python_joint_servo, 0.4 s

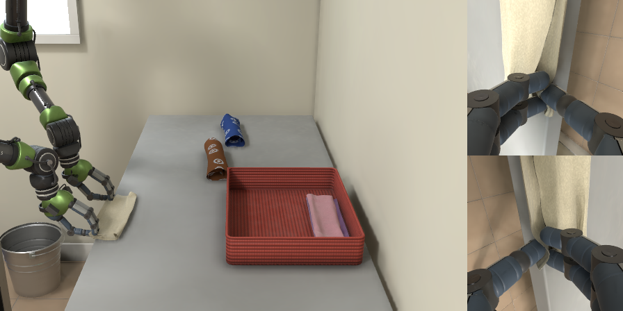R joints -48 -28 91 -7 -58 52, 297 -113 817, 74 -1 -67, 67 -1 74, 0, tips 0 -8 146, 12 4 147, -12 6 148. L joints -50 -27 90 -6 -59 52, 297 101 816, 74 -1 -68, -68 1 -74, 0, tips 0 5 146, 12 -5 147, -12 -4 147. Torso joints 815. Base. Camera 687 -1497 1587, -1 93 -37, 100 1 0
right.servo_j([-0.839, -0.480, 1.582, -0.123, -1.016, 0.914])
right.gripper.move(0.000)
right.move_thumb(0.000, -0.008, 0.146)
right.move_index(0.012, 0.004, 0.147)
right.move_middle(-0.012, 0.006, 0.148)
left.servo_j([-0.866, -0.467, 1.576, -0.112, -1.021, 0.907])
left.gripper.move(0.000)
left.move_thumb(0.000, 0.005, 0.146)
left.move_index(0.012, -0.005, 0.147)
left.move_middle(-0.012, -0.004, 0.147)
torso.move(0.815)
base.move(0.000, 0.000, 0.000)

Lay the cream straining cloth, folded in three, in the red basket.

right.servo_j([-0.722, -0.490, 1.721, -0.048, -1.184, 0.752])
right.move_thumb(0.000, 0.022, 0.127)
right.move_index(0.012, -0.019, 0.134)
right.move_middle(-0.012, -0.019, 0.134)
left.servo_j([-0.750, -0.478, 1.715, -0.037, -1.191, 0.749])
left.move_thumb(0.000, -0.024, 0.127)
left.move_index(0.012, 0.019, 0.134)
left.move_middle(-0.012, 0.017, 0.134)
